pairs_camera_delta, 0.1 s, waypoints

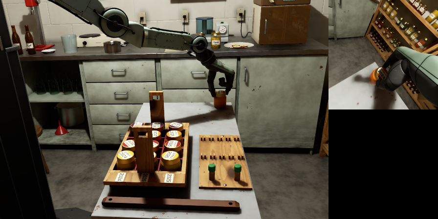R 249 -77 1353, 4 92 38, 95 -16 28, 26, tips 20 25 148, 19 86 150, 8 52 80, -13 49 72. Base. Camera 531, -5 -92 -38

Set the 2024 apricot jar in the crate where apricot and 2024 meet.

position x=-1 y=-20 z=-8 rotation rx=+0.0 ry=-0.5 rz=-0.2 grip=-15 thumb thumb_x=+1 thumb_y=+20 thumb_z=-5 index index_x=+3 index_y=-20 index_z=-5 middle middle_x=+0 middle_y=+1 middle_z=-4 ring ring_x=+0 ring_y=+1 ring_z=-3 | base forward=+0 left=+0 turn_left=+0.0
